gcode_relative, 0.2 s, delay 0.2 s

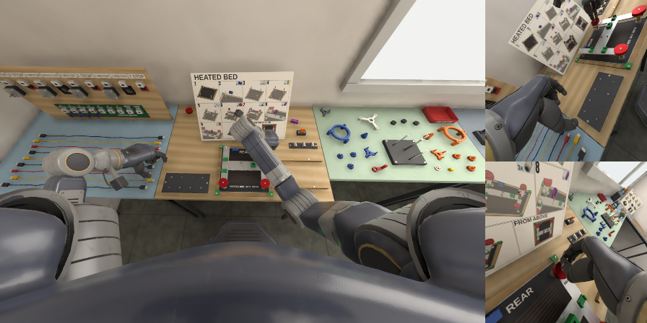R 488 -101 65, 1 -1 -100, 42 -91 1, 0, tips 24 55 115, 23 63 125, 6 62 124, -10 43 57, -22 41 52. L 345 312 151, 1 0 -100, -81 58 0, 39, tips 15 -9 124, 15 -83 126, 6 -44 74, -10 -40 66, -21 -39 59. Base. Head 0 63. Camera 97 0 685, 45 0 -89, 0 -100 0

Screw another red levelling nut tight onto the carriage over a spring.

T1 G91 G1 X0.4 Y-0.2 Z-0.2 A0.0 B0.0 C0.0 S54.7
T1 M100 (thumb) -1.8 -13.3 -0.1
T1 M100 (middle) 0.1 1.6 0.1
T1 M100 (ring) 0.1 0.8 1.4
T2 G91 G1 X0.5 Y-0.2 Z-0.1 A0.0 B0.0 C0.0 S39.5
